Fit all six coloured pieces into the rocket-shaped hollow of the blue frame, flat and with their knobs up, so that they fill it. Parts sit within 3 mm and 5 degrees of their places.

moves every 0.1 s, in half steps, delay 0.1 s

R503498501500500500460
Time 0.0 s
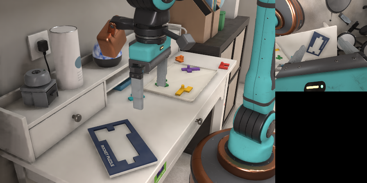C528 R507578394500600500453500412110

R505502513500496500460
R508508537500490500460
R512518570500480500460
R517528601500470500470
R519534621500462500500
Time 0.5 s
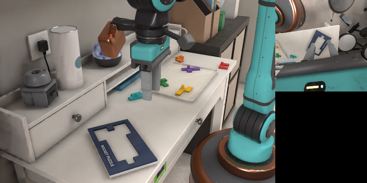C528 R508581404500600500462500407032

R521538632500458500500
R523540636501458502500
R522540637501458502500
R524540638500458502500
R521540638500458502500
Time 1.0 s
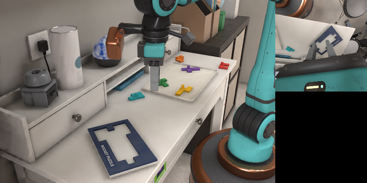C528 R513591435500600499495499400032

R523540639502458502500
R522540638502458500500
R522540637502458500500
R521540637502458500500
R521540638502458502500
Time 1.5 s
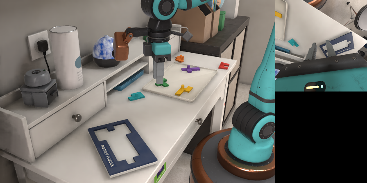C528 R517599461501600499523499403032

R520538639501458502500
R521540638502458501500
R521540638502458501500
R520542638502458501500
R520540639502458501500
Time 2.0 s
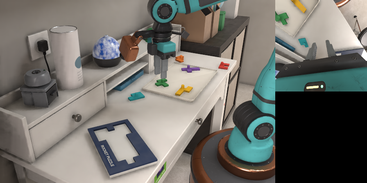C528 R521608490500600499552499414032

R522540639503456499500
R521540638503456499500
R519542637503458500500
R520544636503458500500
R517546626503462500500
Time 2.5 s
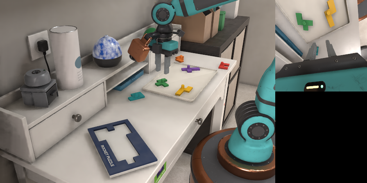C528 R525617518500600499576499435032

R517544610503466500500
R513542579503476500500
R507536549503486500500
R504528524
R501518509
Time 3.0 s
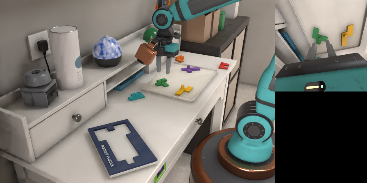C528 R527626534500600500586500448032

R501510502
hold
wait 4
R502496499
hold
hold
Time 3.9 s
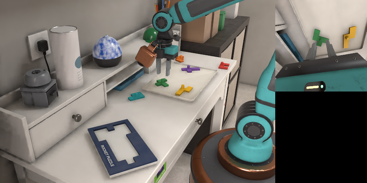C528 R527627535500600500586500448032

hold
R502508499
R500520500
R500530500500498500500
R500534500
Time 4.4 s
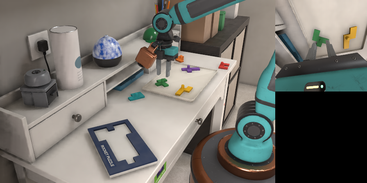C528 R527630535500600500586500448032

R500530500
R500524500
R502516499
R502510499
hold
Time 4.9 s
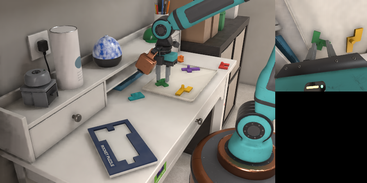C528 R527635535500600500586500449032

hold
hold
R502498499500500500468
hold
hold
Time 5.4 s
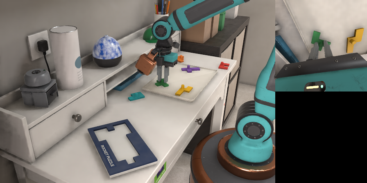C528 R527635535500600500586500449012

hold
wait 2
R503474501
R500450496
R489422474500490500500
R475414445500478500500
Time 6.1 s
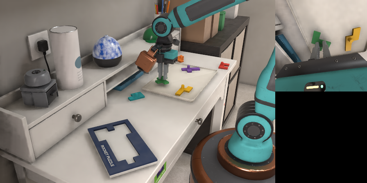C528 R526629534500600500587500450012

R457428414500464500500
R447452390500454500500
R439478376497448499500
R436490370498444501500
R435498369498444501500
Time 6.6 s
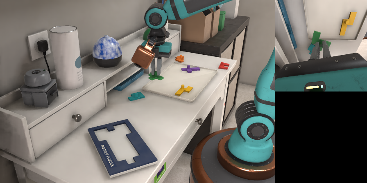C528 R515619512500600501598500480012

R436498368498444500500
R436498368498446500500
R435500368496444500500
R436500367498444500500
R436500367498444500500
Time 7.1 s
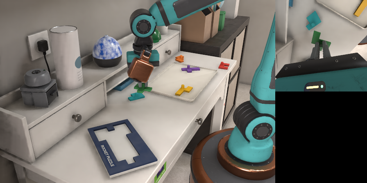C528 R502619485500600501598500520012

R435500368498444500500
R435498368498444501500
R435500368497444501500
R437500368497446501500
R438502369498446499500
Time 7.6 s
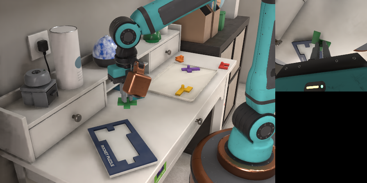C528 R486619455500600501580500560012

R438506372498446499500
R444516388500452500500
R455526408499460501500
R472532442499474501500
R487530472
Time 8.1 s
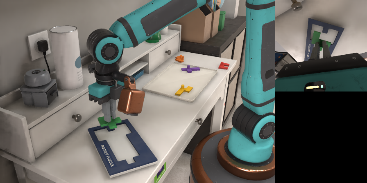C528 R477623435500600501560499580012

R497524492
R502514499
R503508500
hold
hold
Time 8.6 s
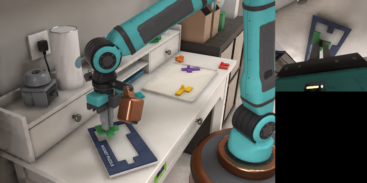C528 R476627434500600500559500581012

hold
hold
hold
hold
R504496502
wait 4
R501502502
R501508502500502500500
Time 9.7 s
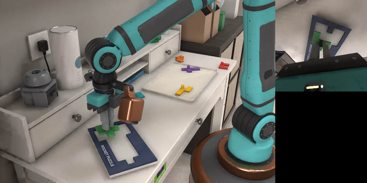C528 R476627434500600500559500581012

R501516502
R501520502
R501520502
R503516500
R503512500
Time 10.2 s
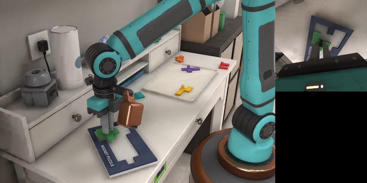C528 R476631435500600500559500581012

R503510500
R501508502
R501508502
hold
hold
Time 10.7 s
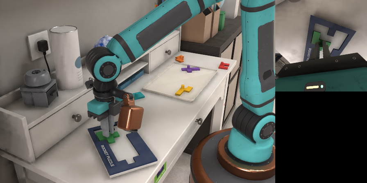C528 R476633435500600500559500581012

hold
R503498500500500500514
R503498500500500500511
hold
hold
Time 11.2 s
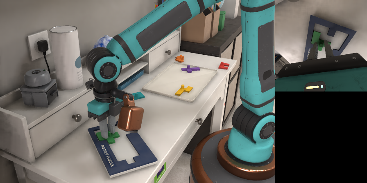C528 R476634435500600500559500581023

R503494500
R503476500
R505454506
R518438534501504502500
R531436566501508502510
R547450597502512503500
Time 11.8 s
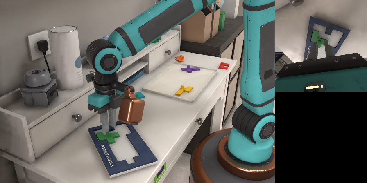C528 R479624441499600500561500579033

R554468615502514503500
R561486623502514503500
R561492626503514503500
R562496626504514505500
R561498627505516503500
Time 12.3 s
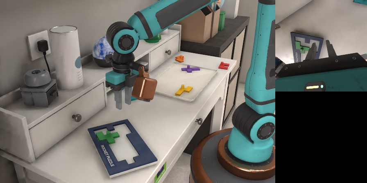C528 R490622464497600501568501573033

R562498628506516503500
R561498626506516503500
R561498628506514503500
R561498627506514503500
R561498627504514501500
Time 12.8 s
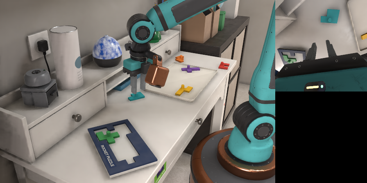C528 R502622491495600505576501565033

R562498628504514501500
R561498627506516502500
R563498627506516502500
R561498628506516502500
R562498628506514502500
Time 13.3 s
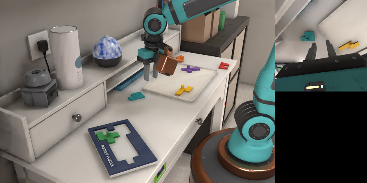C528 R516622520494600507583501556033

R559498627506514502500
R561498626506514502500
R562498627506516502500
R561498627506516502500
R560498628506516502500
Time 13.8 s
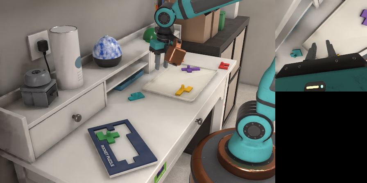C528 R528622544493599510588501548033

R561498628506516501500
R561498628506514501500
R561498627507514500500
R559498629507514499500
R560498629507516499500
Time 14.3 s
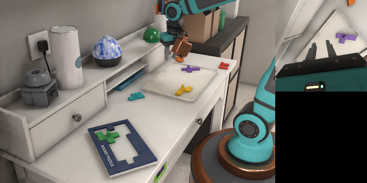C528 R540622570493599514592501539033

R563498628506516501500
R562498628506516501500
R562502628506516501500
R559506624506514501500
R550514609506512500500
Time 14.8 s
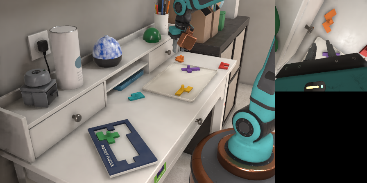C528 R553622597494598517596501528033

R540520589506510500500
R525526559
R514526533503504499500
R505520515
R501514504
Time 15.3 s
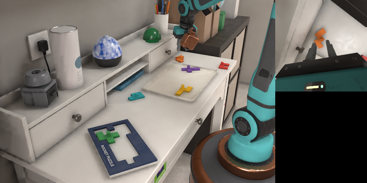C528 R558627609495598520597500524033

R499506502
R500502500
hold
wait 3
R499498496
hold
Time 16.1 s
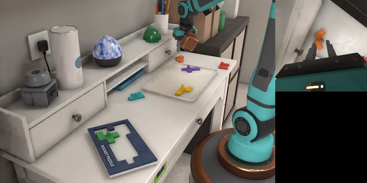C528 R558628609495598520597500524033

hold
hold
hold
R500508500
R499518502
R499530504
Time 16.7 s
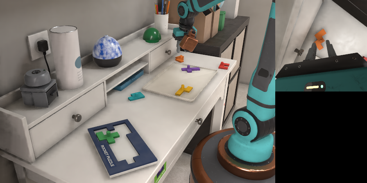C528 R557630609495598520597500524033

R498534506
R498530506502500501500
R499522504
R499514502
R500508500
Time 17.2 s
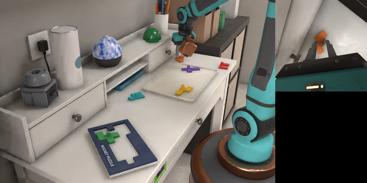C528 R557636611495598521597500524033

hold
hold
R501498498500500500468
hold
hold
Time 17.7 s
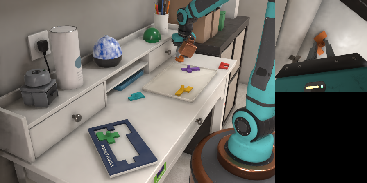C528 R557636611495598520597500524012

hold
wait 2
R501474498
R500448494
R498418476
R491406452500502500500
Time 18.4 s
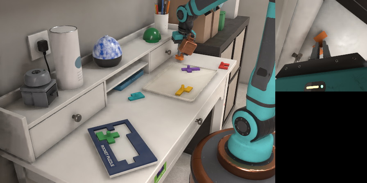C528 R557628609495598520597500524012

R478422418
R465448390500504500500
R454476372500504500500
R449490364500504500500
R447496362499504502500
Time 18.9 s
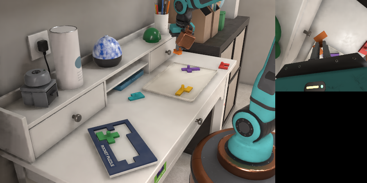C528 R549619588496598521598499521012

R447498361497504501500
R447500363497504501500
R447500362497504501500
R448500363498504501500
R447500361498504501500
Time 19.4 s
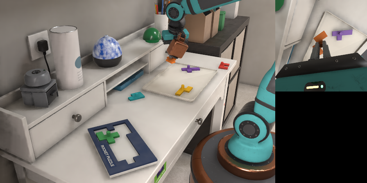C528 R538619560497598522599499517012

R446500362498504501500
R447500363
R447500361498504501500
R446500361
R446500362498504501500
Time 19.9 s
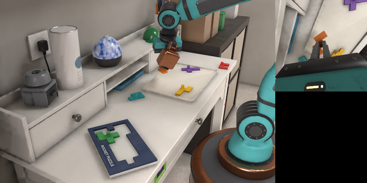C528 R527619531497597522599499514012

R446500362498504501500
R448500361496504501500
R447500362496504501500
R446500362496504499500
R445500362498504500500
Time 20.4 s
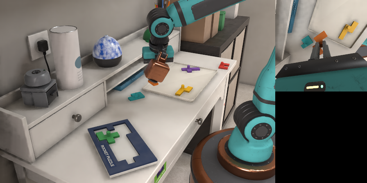C528 R514619500498598522599500511012

R446500361498504500500
R448500360498504502500
R447500360498504502500
R446500361498504502500
R447500363498504500500
